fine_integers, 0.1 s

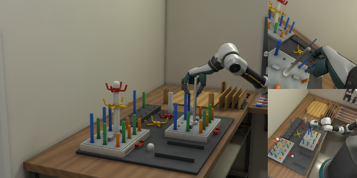R 428 -360 161, 19 -9 -98, 82 -53 21, 27, tips 15 26 124, 24 69 125, 6 68 125, -10 40 66, -21 39 60. Base. Camera 925 1207 541, -15 -96 -22, -99 16 0
42830,-36049,16070,26060,14188,1832,2730,1518,2601,12400,2366,6883,12509,649,6779,12501,-974,4006,6594,-2124,3916,5958,0,0,0

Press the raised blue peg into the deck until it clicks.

42658,-36120,14210,26228,14260,1588,2646,1529,2612,12404,2358,6723,12576,651,6799,12501,-977,4011,6545,-2062,3847,5978,6,3,0
